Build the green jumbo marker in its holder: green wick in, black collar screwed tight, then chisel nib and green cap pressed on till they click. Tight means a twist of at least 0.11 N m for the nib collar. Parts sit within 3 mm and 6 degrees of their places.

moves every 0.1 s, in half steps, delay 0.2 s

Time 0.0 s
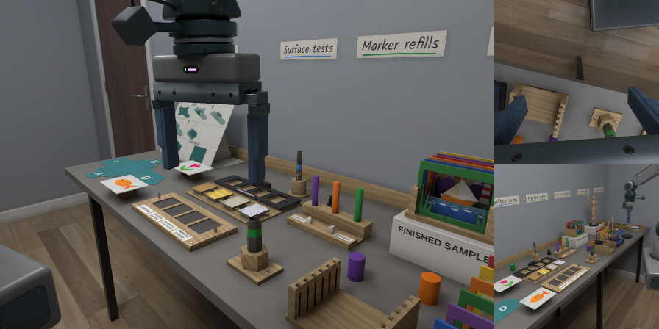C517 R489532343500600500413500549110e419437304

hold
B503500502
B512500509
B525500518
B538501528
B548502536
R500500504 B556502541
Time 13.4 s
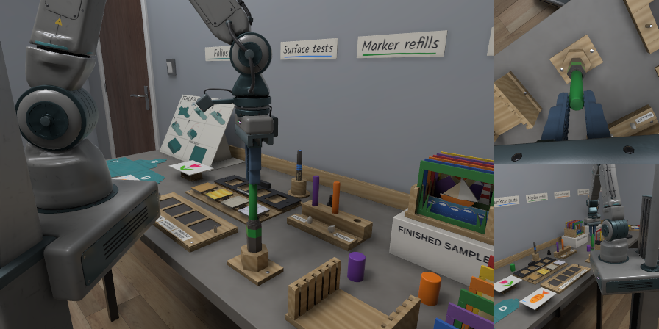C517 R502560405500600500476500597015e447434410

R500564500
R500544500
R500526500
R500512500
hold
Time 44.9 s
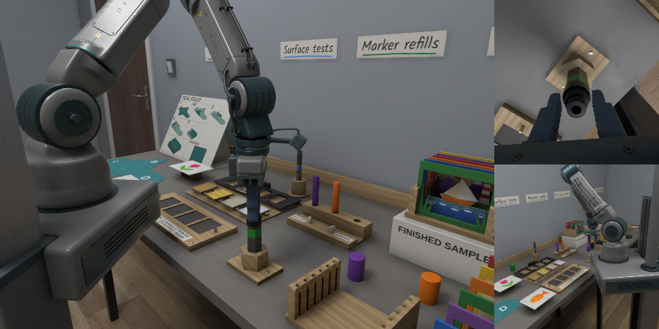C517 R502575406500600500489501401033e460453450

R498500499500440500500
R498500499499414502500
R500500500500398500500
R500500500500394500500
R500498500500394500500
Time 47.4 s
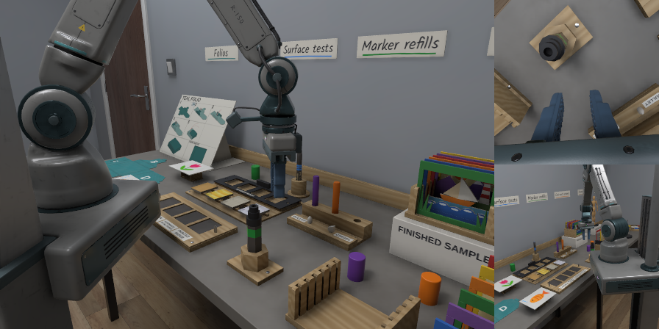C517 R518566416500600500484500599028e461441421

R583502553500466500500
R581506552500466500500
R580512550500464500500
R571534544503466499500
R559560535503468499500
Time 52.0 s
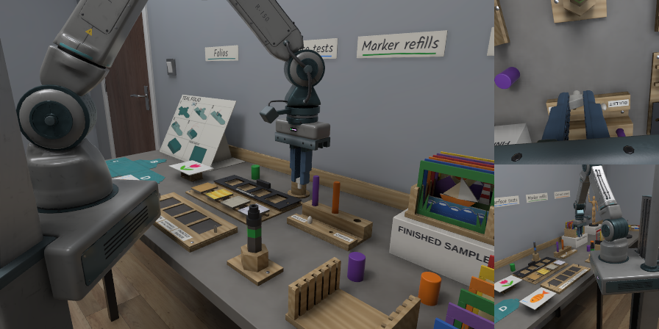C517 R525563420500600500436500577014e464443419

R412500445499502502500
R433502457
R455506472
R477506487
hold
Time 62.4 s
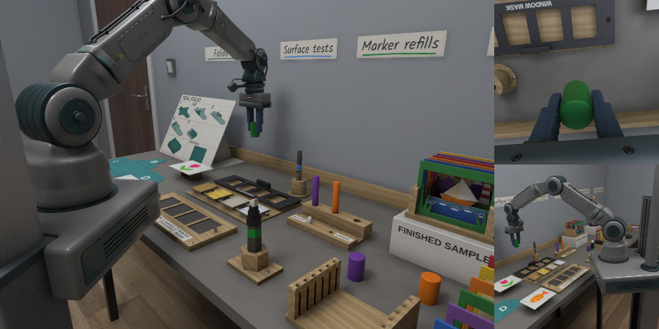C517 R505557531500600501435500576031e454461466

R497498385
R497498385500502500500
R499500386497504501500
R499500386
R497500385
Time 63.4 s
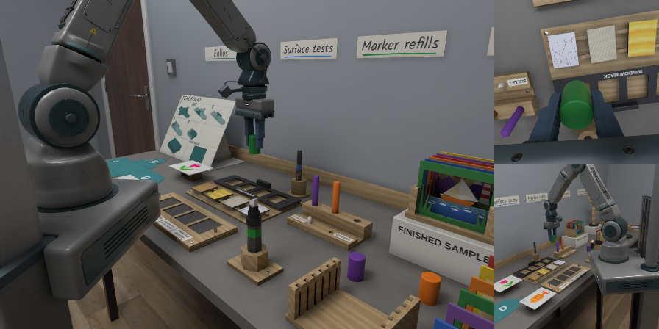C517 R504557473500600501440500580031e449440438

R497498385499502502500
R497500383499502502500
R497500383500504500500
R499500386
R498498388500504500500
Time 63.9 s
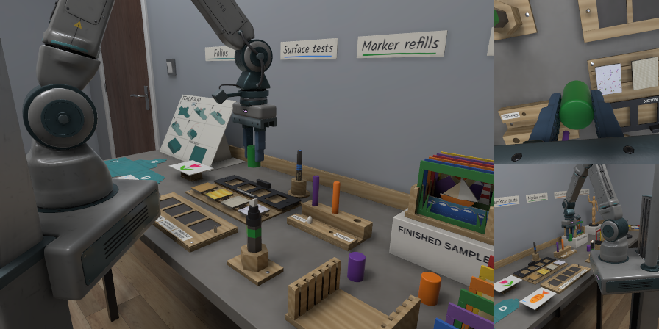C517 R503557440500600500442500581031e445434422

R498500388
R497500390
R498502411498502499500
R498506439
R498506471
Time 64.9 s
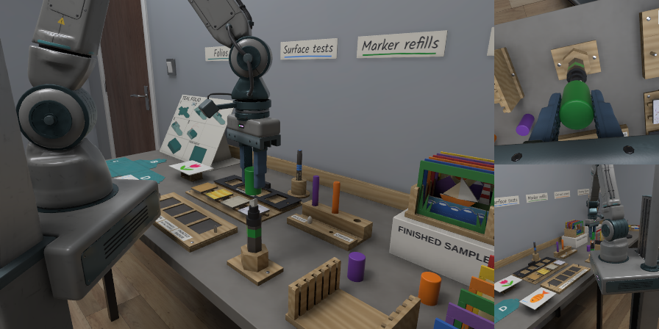C517 R502558405500600500444500583031e445433412

R500534500
R500542500
R500540500
R499526502
hold
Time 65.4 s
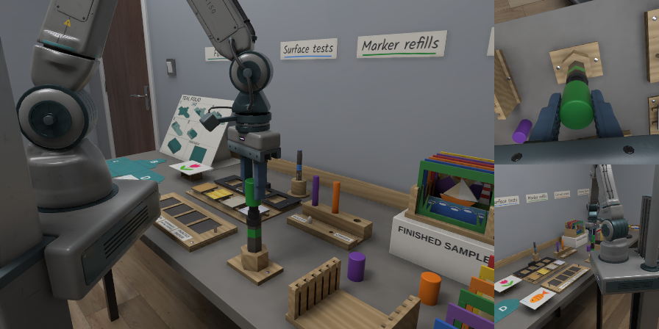C517 R502566405500600500444500583031e451435413

hold
hold
R500502500
R500504500
R500508500
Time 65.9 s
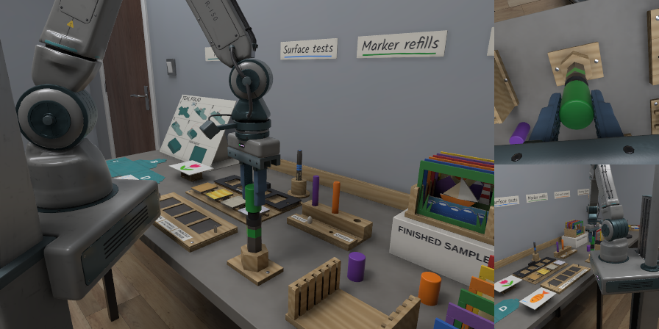C517 R502567405500600500444500583031e453436413

R500510500
R500514500
R500512500
R500508500
hold
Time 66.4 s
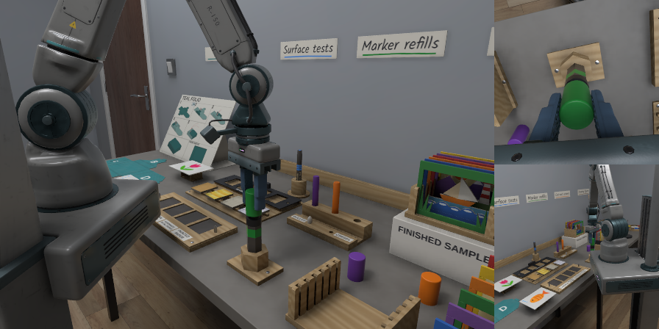C517 R502570405500600500444500583031e455437413

hold
hold
R500508500
R500518500
R500524500
R500528500
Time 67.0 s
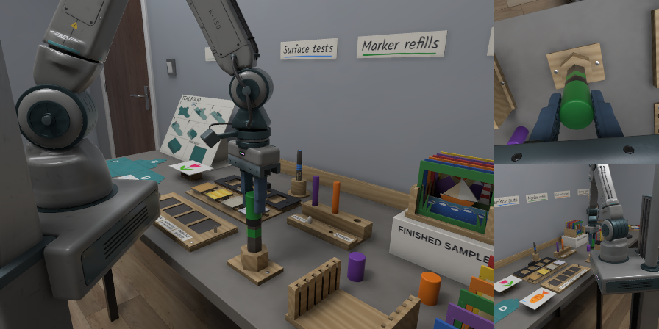C517 R502571405500600500444500583031e457438413

hold
R498524499
R498510499
R498498499
R498488499
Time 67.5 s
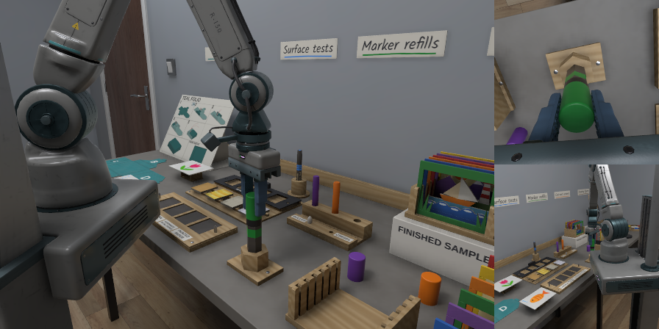C517 R502572406501600500444500583031e458438413

R498480499
R498484499
hold
hold
R498504499
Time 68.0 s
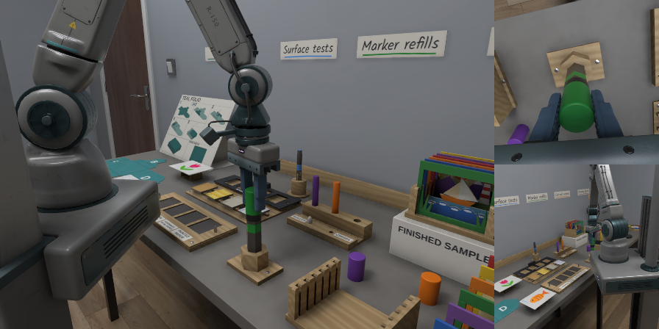C517 R502570405501600500444500583031e455437413

R498510499
R498514499
R498512499499500502525
R498508499
hold
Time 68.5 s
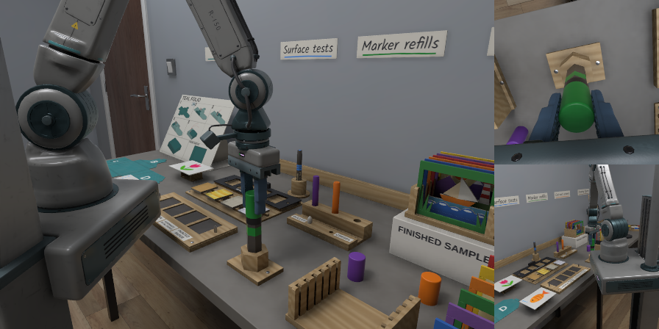C517 R502572405501600500444500583039e457438413

hold
R500496500500500500514
R500480500
R500460500
R502436501
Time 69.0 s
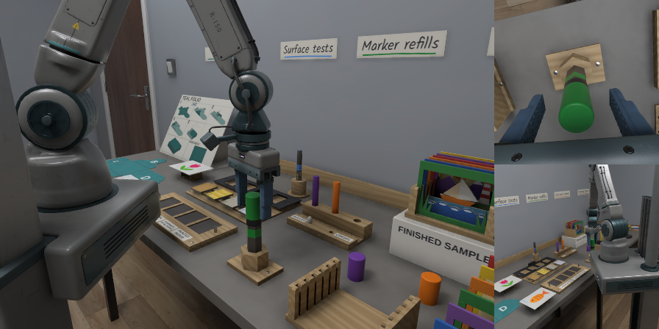C517 R502571405500600500444500583070e456438413

R500420500
R500412500
R500414500
R500434500
R500456500
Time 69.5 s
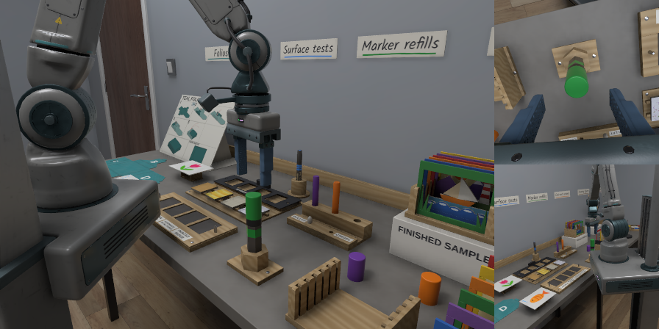C517 R502551405501600500444500583070e439431411

R500478500
hold
hold
hold
hold
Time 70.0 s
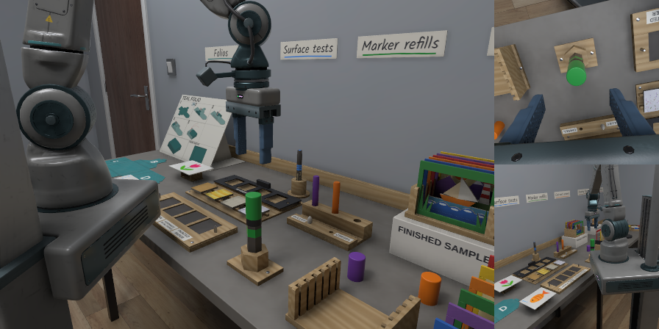C517 R502545405500600500444500583070e434430410

hold
hold
hold
hold
hold
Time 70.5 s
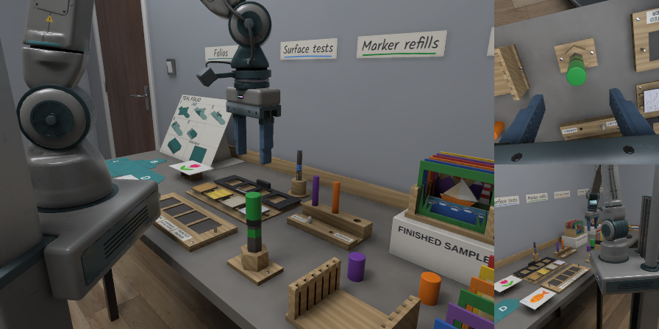C517 R502545405500600500444500583070e434430410

hold
hold
hold
hold
hold
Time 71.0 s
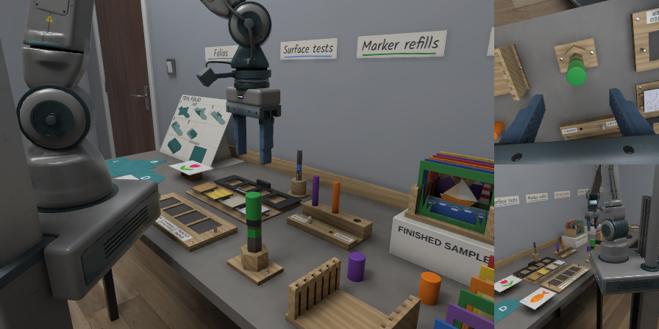C517 R502545405500600500444500583070e435430410

done
